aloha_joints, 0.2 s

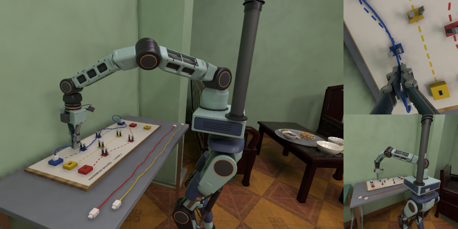R joints -50 71 -41 60 43 57 105, 614 330 63, 10 0 -99, -99 8 -10, 3. Torso joints 394. Base. Camera -54 883 456, 31 -90 -29, -94 -34 4
[-0.869, 1.244, -0.719, 1.047, 0.752, 0.999, 1.836, 0.02, 0.394, 0.000, 0.000, 0.000]

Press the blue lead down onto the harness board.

[-0.862, 1.279, -0.710, 1.031, 0.762, 0.979, 1.838, 0.00, 0.394, 0.000, 0.000, 0.000]
